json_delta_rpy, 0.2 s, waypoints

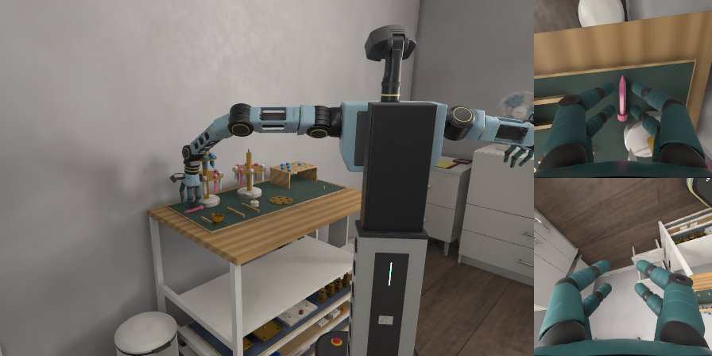R 401 -625 216, 37 18 -91, -45 90 0, 34, tips 18 -25 131, 19 25 131, -19 25 131, -19 -25 131. L 204 769 61, 4 14 -99, 75 65 12, 21, tips 19 19 131, 19 -19 131, -19 -19 131, -19 19 131. Base. Camera -1276 296 606, 96 9 -28, 9 -100 0

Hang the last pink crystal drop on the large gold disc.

{"right": {"position": {"x": 0.0, "y": 0.1, "z": 0.1}, "thumb": {"thumb_x": 0.0, "thumb_y": -0.1, "thumb_z": 0.0}, "index": {"index_x": 0.0, "index_y": -0.4, "index_z": -0.2}, "middle": {"middle_x": 0.0, "middle_y": 0.2, "middle_z": -0.3}, "ring": {"ring_x": 0.0, "ring_y": -0.3, "ring_z": -0.2}}, "left": {"position": {"x": 0.9, "y": 0.0, "z": -0.7}, "rotation": {"roll": 0.1, "pitch": 0.0, "yaw": -0.1}, "grip": 0.20, "thumb": {"thumb_x": 0.0, "thumb_y": 0.2, "thumb_z": 0.0}, "index": {"index_x": 0.0, "index_y": 0.1, "index_z": -0.7}, "middle": {"middle_x": 0.0, "middle_y": 0.1, "middle_z": -0.7}, "ring": {"ring_x": 0.0, "ring_y": -0.1, "ring_z": -0.7}}}
